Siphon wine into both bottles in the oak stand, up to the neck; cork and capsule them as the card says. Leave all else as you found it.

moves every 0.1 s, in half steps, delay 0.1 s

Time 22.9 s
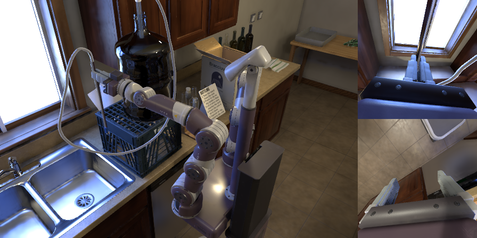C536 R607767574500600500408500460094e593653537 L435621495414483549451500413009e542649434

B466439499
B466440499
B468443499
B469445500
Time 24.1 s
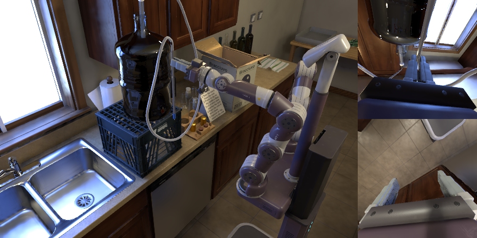C536 R672767597500600500408500460094e658653560 L500621518414483549450500413009e607649457

B495492500
hold
hold
hold
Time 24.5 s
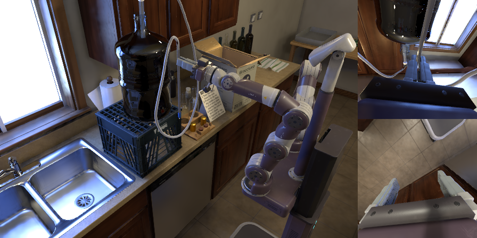C536 R675767598500600500408500460094e661653560 L503621519414483549450500413009e610649458

hold
hold
hold
hold
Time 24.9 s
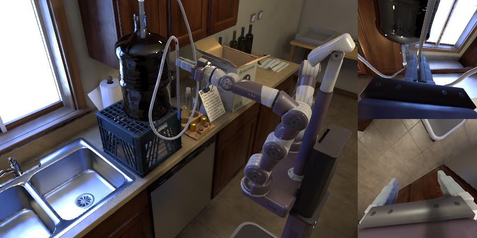C536 R675767598500600500408500460094e661653561 L503621519414483549450500413009e610649458

hold
hold
hold
hold
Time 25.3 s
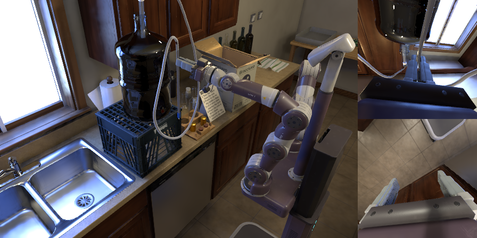C536 R675767598500600500408500460094e661653561 L503621519414483549450500413009e610649458

hold
hold
R481490518510498497500 L518500524500508500500
R462480540519496496500 L538500552500518500500
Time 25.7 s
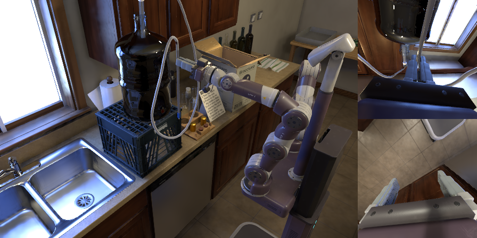C536 R673766599501600503409502460094e660653560 L504621521416483551448500414009e610650457

R445472554528496494500 L557500575500528500500
R432466566535498497500 L570500593498534501500
R426462571537500503500 L577500600498536501500
R423462571539500509500 L581500605500538500500
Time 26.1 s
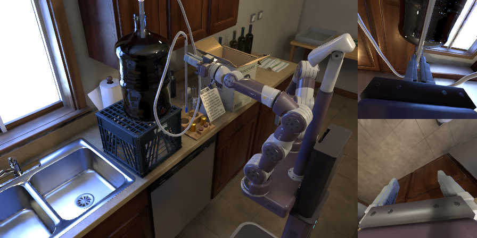C536 R659759613503596526409514460094e654651554 L517621538428483568431500427009e607649453

R420460567538500512500 L583500605500536500500
R417460560538498515500 L582500603500534503500
R410460550535496517500 L575502601500532503500
R403462540533494518500e489496495 L569502598501528502500
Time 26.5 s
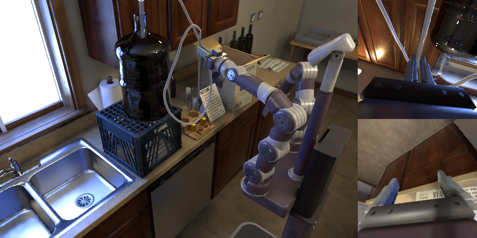C536 R642751626494586551408515463094e651650551 L532621559447483583416500446009e599648455

R395462529532490521500e489496498 L558502597501524502500
R390462518528486522500e488498497 L545504596500520500500
R384460507526482523500e489500495 L528504593500516500500
R383462498524480522500e487502499 L516504590501512502500
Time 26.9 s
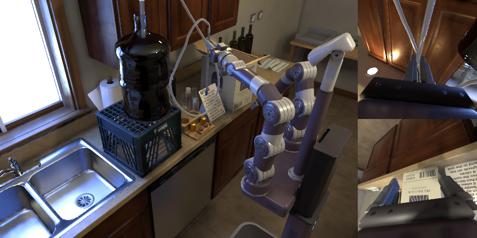C536 R620743631477571567410510458094e649650550 L540622580459484590409500459009e591646467

R386464493521478522500e487504502 L500506589501508502500
R393466489519474523500e486506505 L489508587
R401470483516472523500e487506509 L479508587501502502500
R410474478512472521500 L475508585501502502500
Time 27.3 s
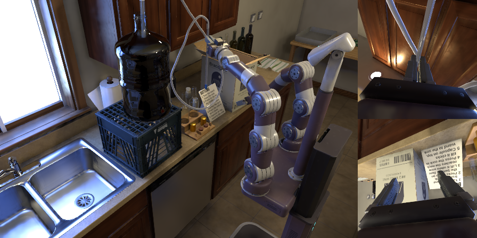C536 R597736629455556570417504444094e646651551 L537624600463484591407500462009e584647484

R422476477511470519500 L474510583
R432478475510468517500 L474510583
R443480472508466514500 L476512576
R451484469505464511500 L479516567
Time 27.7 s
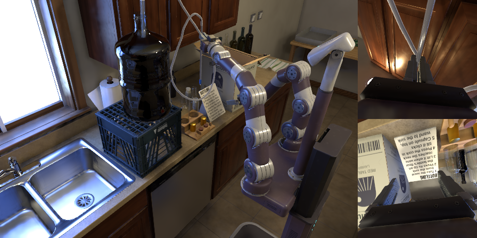C536 R583732625437545563429500429094e643651554 L531626616463484592407500463009e576655503

R458486466505462511500 L483522555
R464488464505462511500 L485526548
R466488463504462509500 L486530542
R468488466504464509500 L487530537
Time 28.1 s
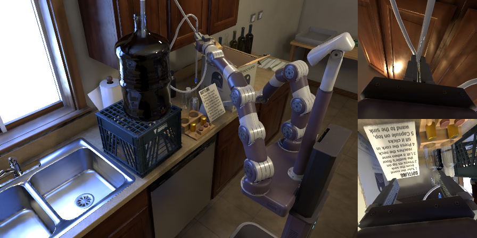C536 R574729618419538545451499413094e642652557 L526632629464483592407500463009e572663516

R473490470504468509500 L492516520
R480494475505474506500 L500504503
R489494485502486503500
R499496491
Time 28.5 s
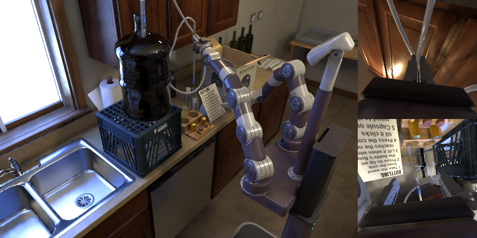C536 R569728613410533528470500404094e641653561 L524636633463483591407500463009e571666518

hold
hold
hold
hold
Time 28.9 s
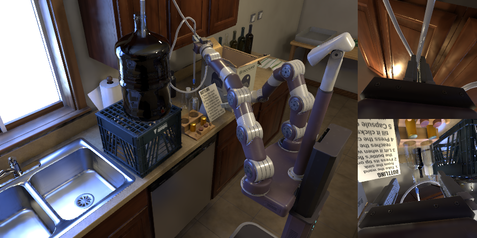C536 R569728613410533527471500404094e641653561 L525635633463483592407500463009e570666518

L505496496
R499496496
L505496496
hold
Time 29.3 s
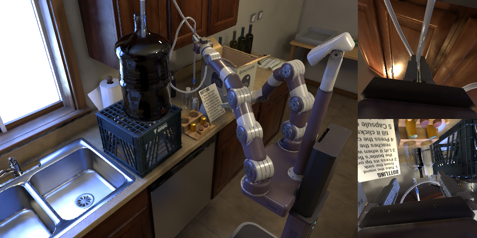C536 R569727613409533527471500404094e641653561 L525635633464483592407500463009e571666518

hold
L503508490500500500500
L501520484
L501528487
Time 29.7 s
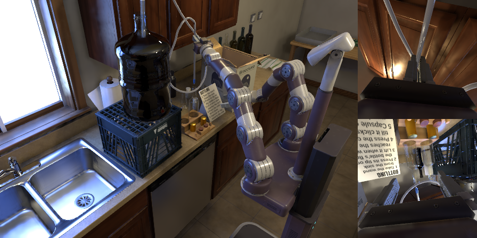C536 R569727613409533527471500404094e641653561 L525638632463483591407500463009e571664516

L501530494
L500532497
L502536499
L502548496
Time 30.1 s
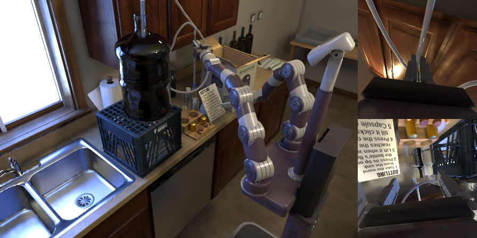C536 R569727613409533527471500404094e641653561 L525644631464483592407500463009e572662514

L502562496
L500576497
L500588497
L500594497
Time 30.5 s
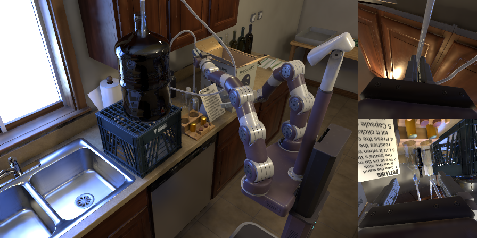C536 R569727613409533527471500404094e641653561 L525660631464483592407500463009e572663515

L500594497
L500594497
L502592496
L500592497
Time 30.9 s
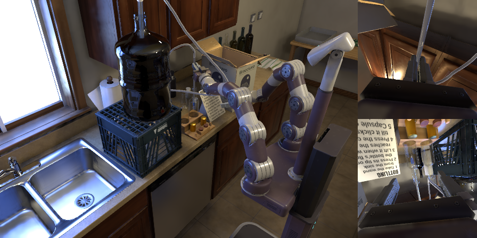C536 R569727613409533527471500404094e641653561 L525683631464483592407500463009e570668519

L500588497
L500564497
L500542497
L500530497
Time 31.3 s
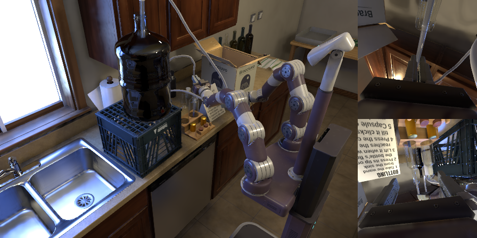C536 R568727613410533527471500404094e641653561 L525698632464483592407500463009e568674523

R502498496 L502526496
L500514497
L500510497
hold
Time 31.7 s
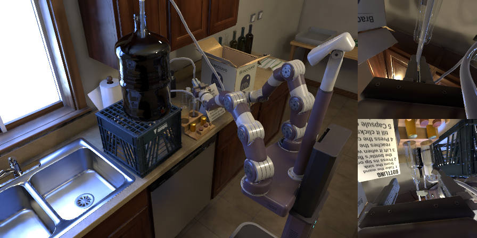C536 R569727612409533527471500404094e641653561 L525701631464482591407500463009e568675524

hold
hold
hold
hold
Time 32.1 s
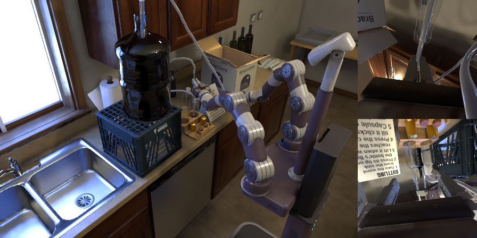C536 R569727613409533527471500404094e641653561 L525701632464482591407500463009e568675524

hold
hold
hold
hold
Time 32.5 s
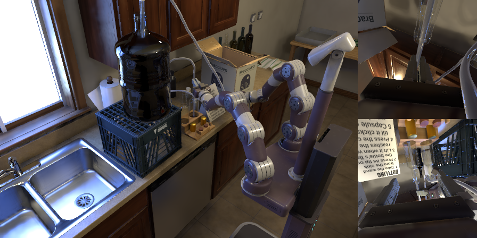C536 R569727613409533527471500404094e641653561 L525701632464482591407500463009e568675524

hold
hold
hold
hold
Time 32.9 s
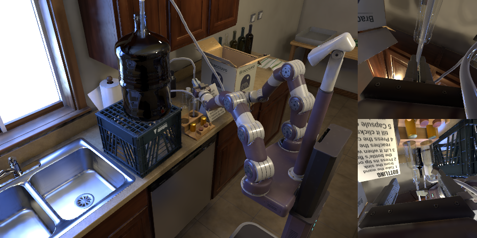C536 R569727613409533527471500404094e641653561 L525701632464482591407500463009e568675524

hold
hold
hold
hold
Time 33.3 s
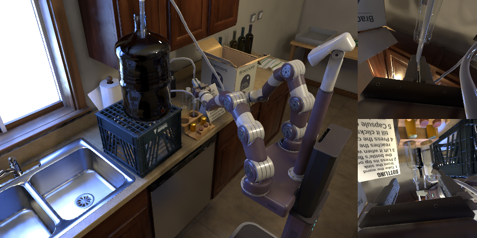C536 R569727613409533527471500404094e641653561 L525701632464482591407500463009e568675524

hold
hold
hold
hold
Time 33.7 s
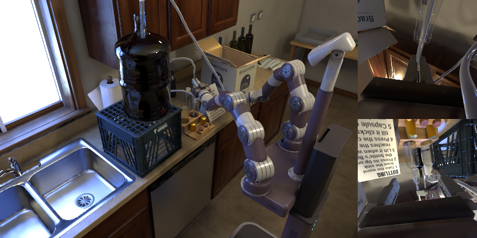C536 R569727613409533527471500404094e641653561 L525701632464482591407500463009e568675524

hold
hold
hold
hold
